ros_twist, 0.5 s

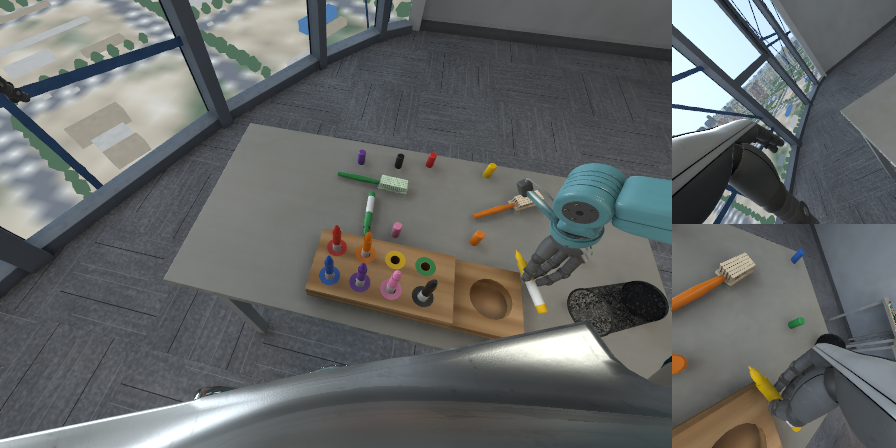R 264 -426 63, -23 36 -91, -9 -93 -34, 10, tips 15 34 124, 21 59 126, 4 58 124. L 560 410 308, 14 -3 -99, -98 17 -14, 96, tips 15 12 123, 21 -106 124, 4 -106 125. Base. Head -10 60. Camera 128 -12 616, 50 -9 -86, -18 -98 0

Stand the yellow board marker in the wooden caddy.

right_twist: {linear: {x: 0.074, y: 0.064, z: 0.048}, angular: {x: 0.58, y: -0.11, z: 0.40}}
right_gripper: {position: 0.000}
right_thumb: {thumb_x: 0.000, thumb_y: 0.000, thumb_z: 0.000}
right_index: {index_x: 0.000, index_y: 0.000, index_z: 0.000}
right_middle: {middle_x: 0.000, middle_y: 0.000, middle_z: 0.000}
left_twist: {linear: {x: 0.000, y: 0.000, z: 0.000}, angular: {x: 0.00, y: 0.00, z: 0.00}}
left_gripper: {position: 0.096}
left_thumb: {thumb_x: 0.000, thumb_y: 0.000, thumb_z: 0.000}
left_index: {index_x: 0.000, index_y: 0.000, index_z: 0.000}
left_middle: {middle_x: 0.000, middle_y: 0.000, middle_z: 0.000}
cmd_vel: {linear: {x: 0.000, y: 0.000}, angular: {z: 0.000}}
head: {pan: 0.00, tilt: 0.00}
